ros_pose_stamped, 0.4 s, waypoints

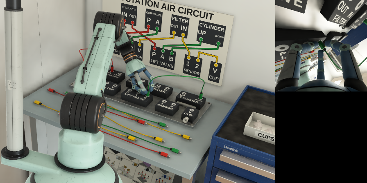R 514 -60 64, -34 -61 -72, -15 -72 68, 23, tips 0 -17 145, 18 10 146, -19 9 146. Base. Camera -994 -445 934, 84 24 -49, 30 -95 6
pose: {position: {x: 0.5142, y: -0.0602, z: 0.0643}, orientation: {x: 0.917, y: -0.134, z: -0.134, w: 0.352}}
gripper: {position: 0.0229}
thumb: {thumb_x: 0.0000, thumb_y: -0.0172, thumb_z: 0.1447}
index: {index_x: 0.0177, index_y: 0.0103, index_z: 0.1463}
middle: {middle_x: -0.0187, middle_y: 0.0090, middle_z: 0.1458}
base: {forward: 0.0000, left: 0.0000, turn_left: 0.000}

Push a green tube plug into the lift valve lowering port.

pose: {position: {x: 0.5171, y: -0.0550, z: 0.0695}, orientation: {x: 0.917, y: -0.134, z: -0.134, w: 0.351}}
gripper: {position: 0.0313}
thumb: {thumb_x: 0.0000, thumb_y: -0.0255, thumb_z: 0.1477}
index: {index_x: 0.0197, index_y: 0.0113, index_z: 0.1462}
middle: {middle_x: -0.0196, middle_y: 0.0120, middle_z: 0.1468}
base: {forward: 0.0005, left: 0.0002, turn_left: 0.000}
